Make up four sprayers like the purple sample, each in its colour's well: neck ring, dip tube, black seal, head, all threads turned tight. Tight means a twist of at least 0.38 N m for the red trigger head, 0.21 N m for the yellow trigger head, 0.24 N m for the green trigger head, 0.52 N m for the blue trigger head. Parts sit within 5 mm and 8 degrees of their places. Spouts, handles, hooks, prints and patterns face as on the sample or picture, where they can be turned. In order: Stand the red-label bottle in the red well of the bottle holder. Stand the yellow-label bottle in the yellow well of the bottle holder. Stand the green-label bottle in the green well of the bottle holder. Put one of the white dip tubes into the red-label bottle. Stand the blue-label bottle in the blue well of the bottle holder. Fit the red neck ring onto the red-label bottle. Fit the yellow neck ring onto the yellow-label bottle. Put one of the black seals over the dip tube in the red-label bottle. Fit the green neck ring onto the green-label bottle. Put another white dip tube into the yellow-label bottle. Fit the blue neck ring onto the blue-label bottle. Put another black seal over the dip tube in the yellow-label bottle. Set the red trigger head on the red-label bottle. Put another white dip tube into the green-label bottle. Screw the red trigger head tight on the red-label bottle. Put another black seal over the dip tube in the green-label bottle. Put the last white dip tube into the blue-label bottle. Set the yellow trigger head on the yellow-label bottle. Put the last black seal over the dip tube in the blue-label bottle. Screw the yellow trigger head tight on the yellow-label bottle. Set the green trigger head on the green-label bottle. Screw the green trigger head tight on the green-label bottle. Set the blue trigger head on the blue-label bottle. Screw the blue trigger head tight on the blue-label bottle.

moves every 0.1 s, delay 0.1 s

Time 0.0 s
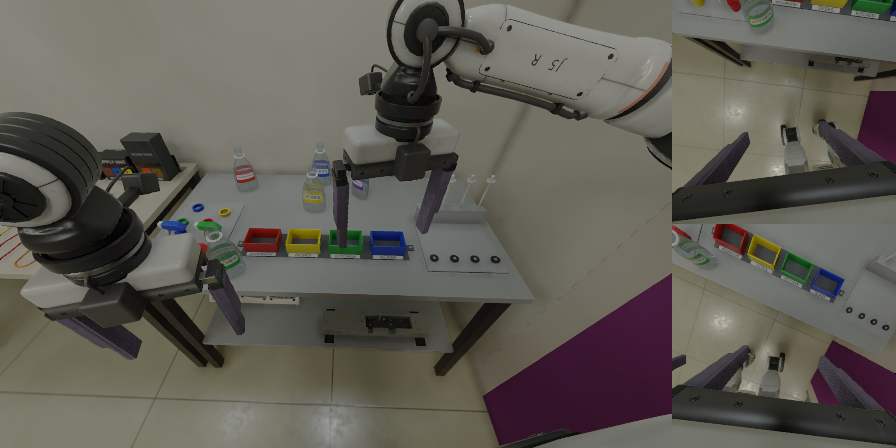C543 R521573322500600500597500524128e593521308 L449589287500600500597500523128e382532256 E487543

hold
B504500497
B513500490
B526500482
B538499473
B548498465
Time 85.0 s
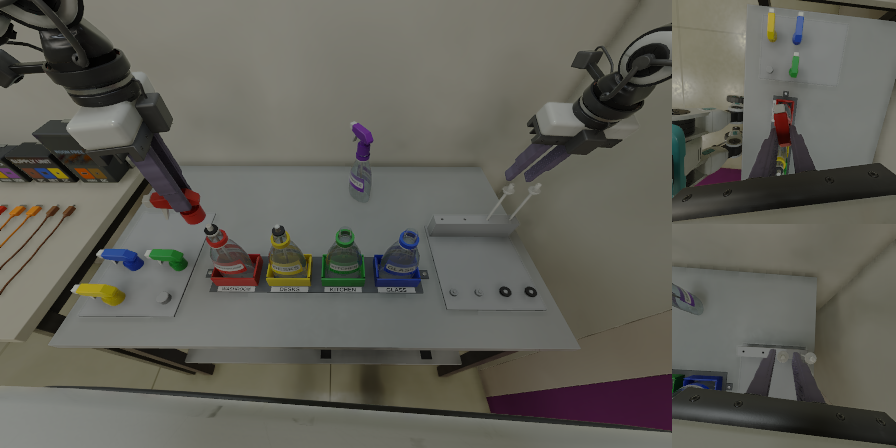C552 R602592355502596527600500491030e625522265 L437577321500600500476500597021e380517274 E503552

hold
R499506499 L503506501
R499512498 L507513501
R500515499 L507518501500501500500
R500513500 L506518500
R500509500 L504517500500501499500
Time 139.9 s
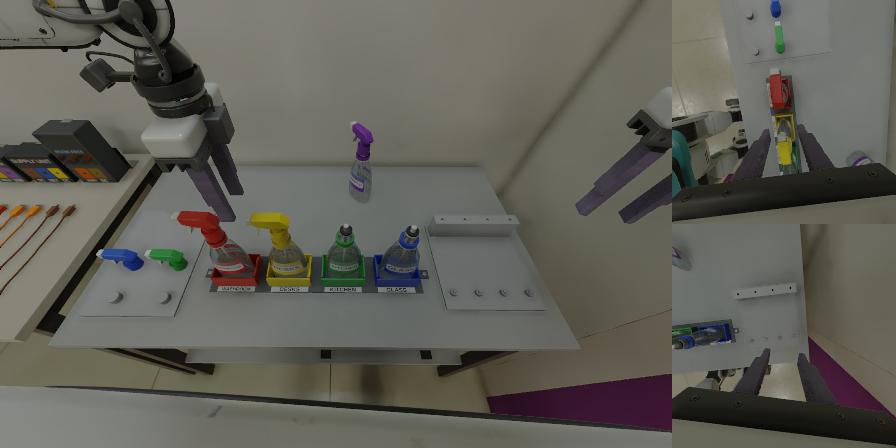C552 R607575313500600500597500474050e635521245 L453580323501600500499500600050e392508283 E503552

L451500504
L451502504499501501500
L451504504
L456513503e483512479
L462523503
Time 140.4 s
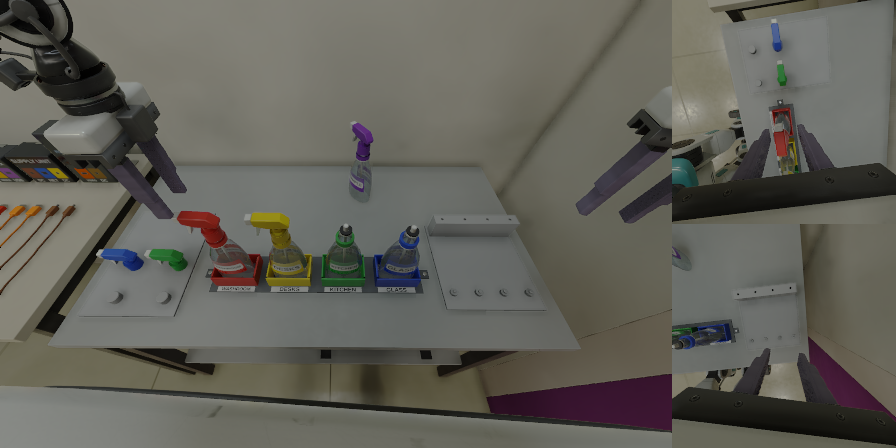C552 R607575314500600500597500474050e634521245 L426582325501600500500500600050e377516270 E503552

L469532503
L475540502
L477543502
L477543502501501500500
L478543502
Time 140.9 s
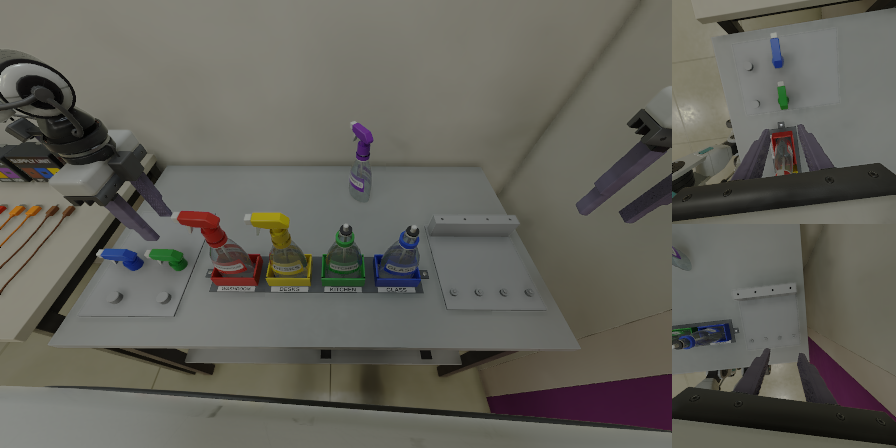C552 R607575313500600500597500474050e634521245 L411602326500600499500501600050e372524263 E503552

L479541502e498509498
L482535501e500505501
L486527501
L491516501
L496508501
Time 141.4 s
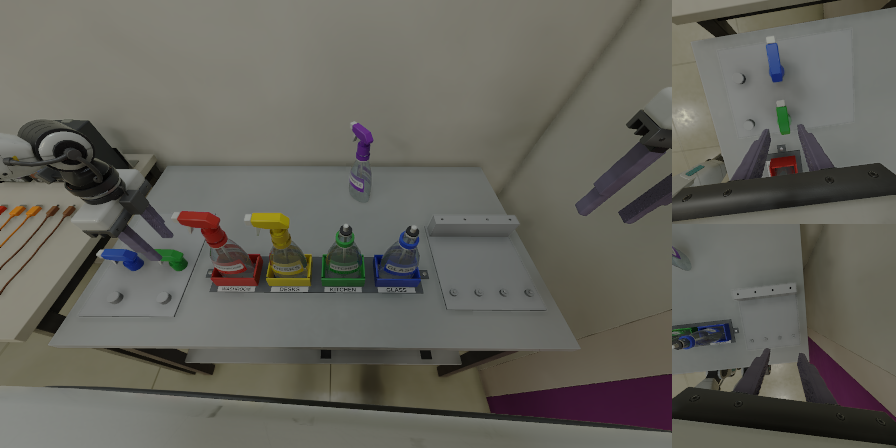C552 R607575313500600500597500474050e634521245 L401621327500600500501500600050e371529262 E503552

hold
L500500500
hold
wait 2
L501505500
L502510500500499500500
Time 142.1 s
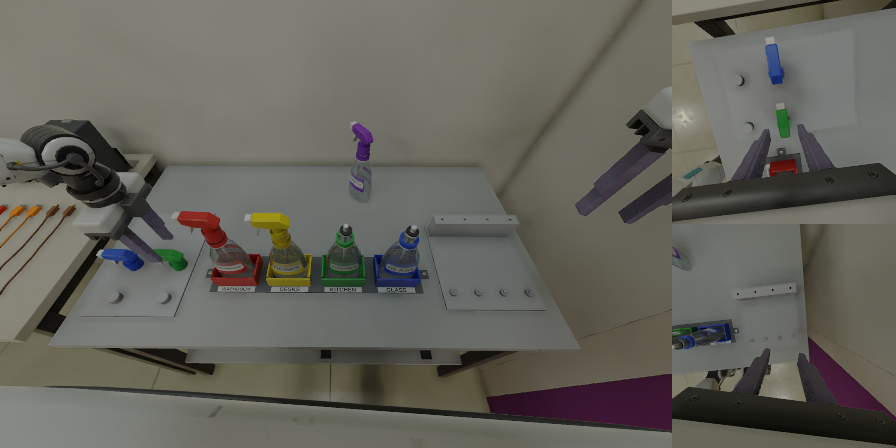C552 R607575313500600500597500474050e634521245 L400622327500600500501500600050e370530262 E503552

L501512500
L500512501
L500511500
L500509500
L500506500e500505501
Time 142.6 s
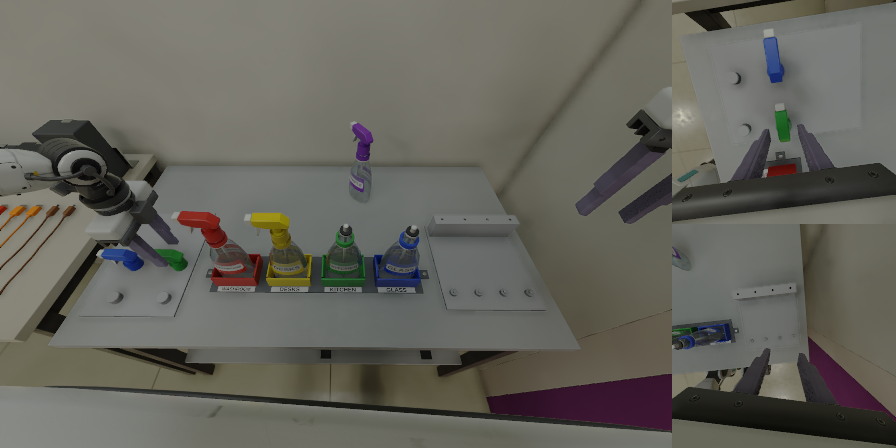C552 R607575313500600500597500474050e634521245 L401628327500600500500500600050e371531264 E503552

L500503500e499506499
hold
hold
hold
L500500500500500500460
L500500500500500500460
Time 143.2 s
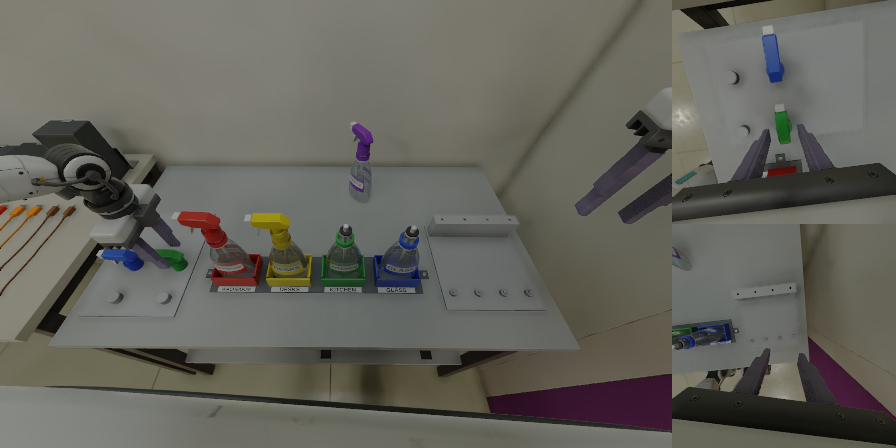C552 R607575313500600500597500474050e634521245 L401630327500600500500500600050e371533264 E503552

L500500500500500500460
hold
hold
L500500500500500500471
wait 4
L500493500
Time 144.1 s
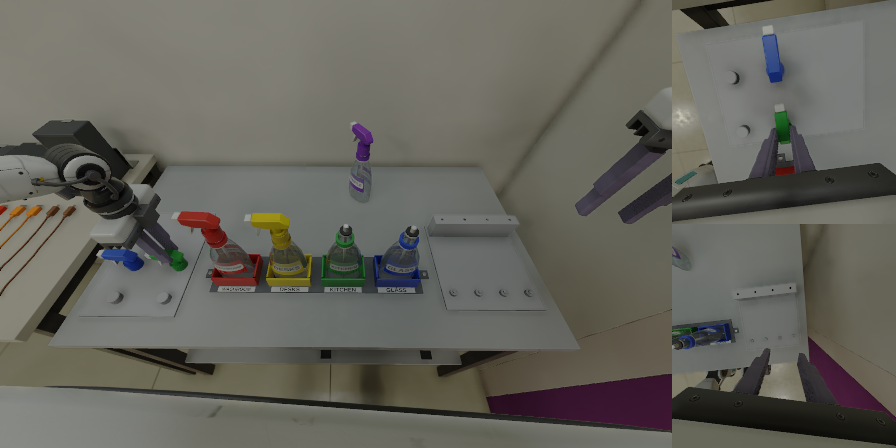C552 R607575313500600500597500474050e634521245 L401630327500600500500500600021e371533264 E503552

L501484500
L503470500
L506457500499499500500
L511452499
L517452499499499501500
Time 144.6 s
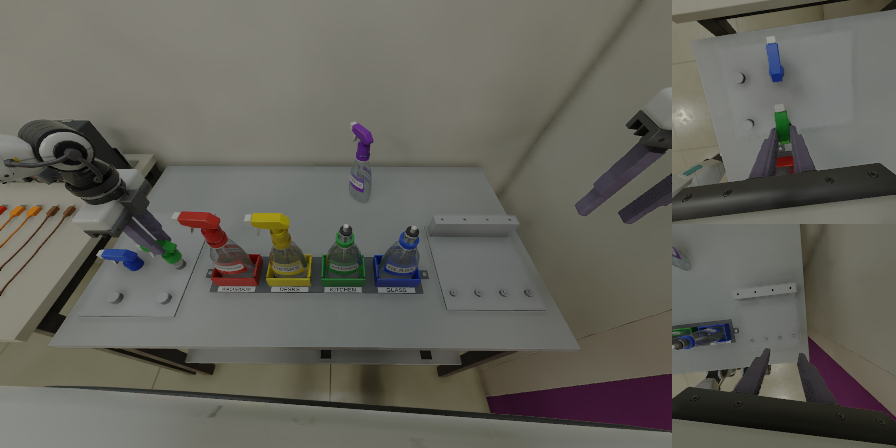C552 R607575313500600500597500474050e635521245 L402618327500600500499500600021e370531261 E503552

L519453499500499500500
L520453499500498500500e504486505
L520453499e506482507
L519453499499499500500
L520453499499499500500
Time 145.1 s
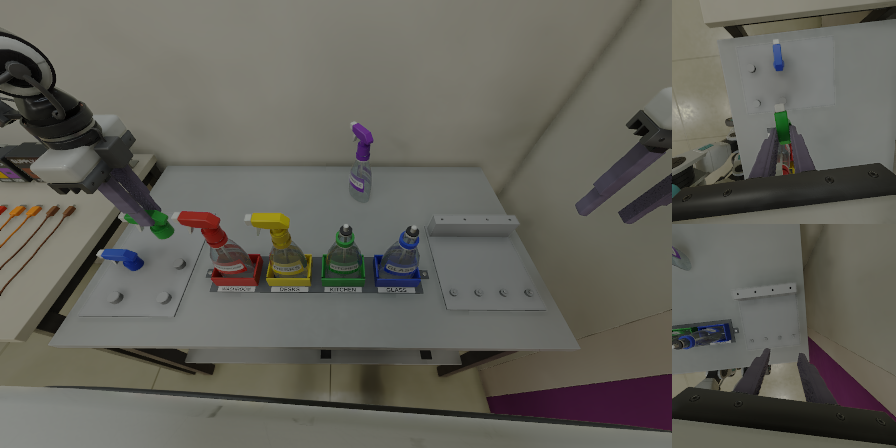C552 R607575313500600500597500474050e635521245 L412591326500600500496500600021e372523263 E503552

L522455499500498500500
L528464498500498500500
L536475498500497500500
L544487498500497500500e519482520
L550496497500497499500e522482521
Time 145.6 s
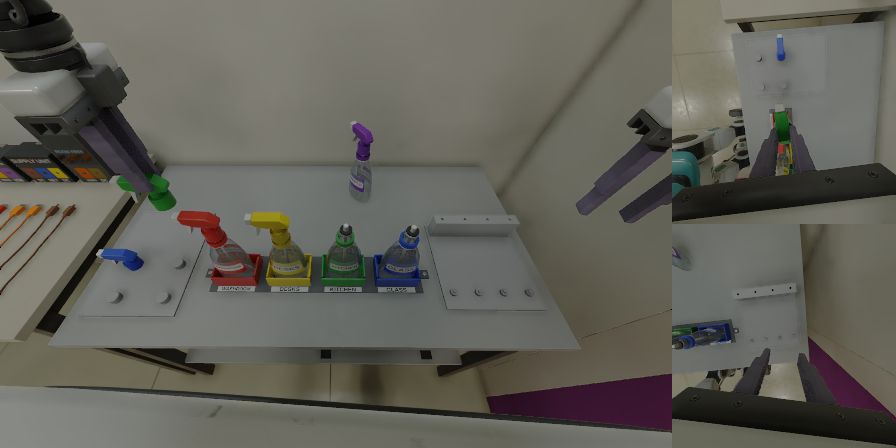C552 R607575314500600500597500474050e634521245 L427569325499600500493500600021e378514270 E503552

L552499497500496499500
L551500497500496499500
L551501497500496499500
L552500497500496499500
L551500497500496499500e535487521
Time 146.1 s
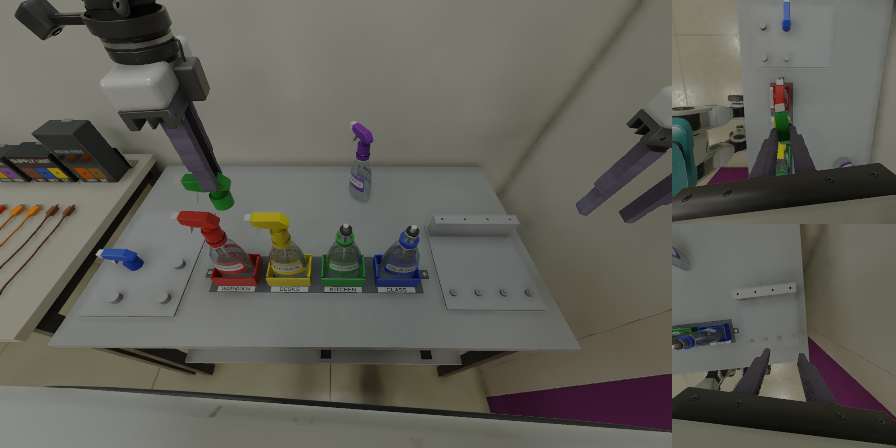C552 R607575313500600500597500474050e634521245 L455568324499600500485500599021e392506283 E503552

L551500497500497499500
L551502497500497500500
L551504497500496500500
L550508498501496499500
L547511498501497499500
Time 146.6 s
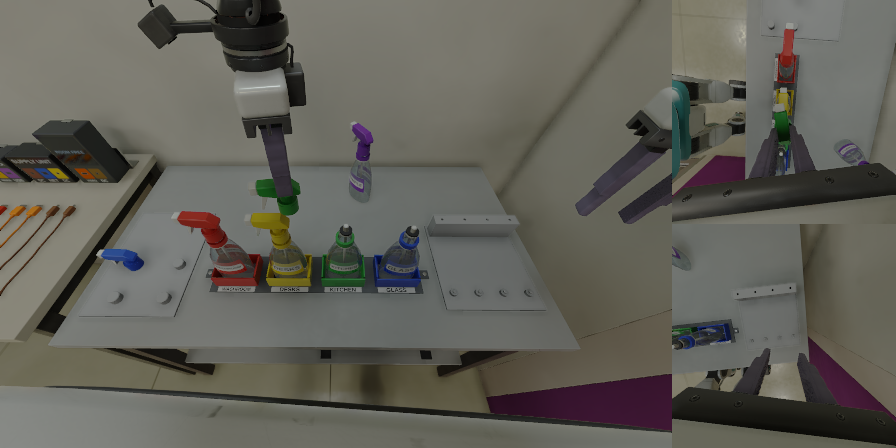C552 R607575313500600500597500474050e634521245 L483569322499600499478501598021e415501294 E503552

L539511498500497499500e534499508
L530509498500498499500
L518506499
L509503499
L503501500500499500500
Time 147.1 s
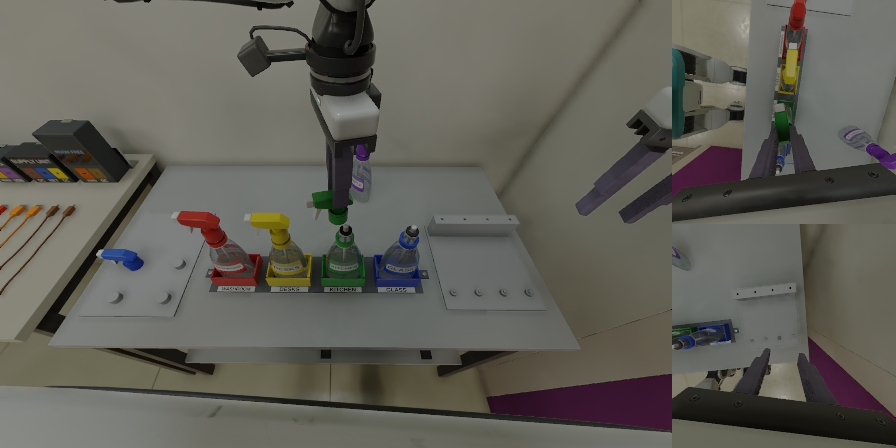C552 R607575313500600500597500474050e634521245 L503574321500600500474500597021e431501299 E503552

hold
hold
hold
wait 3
L502506501
L505514502500501499500
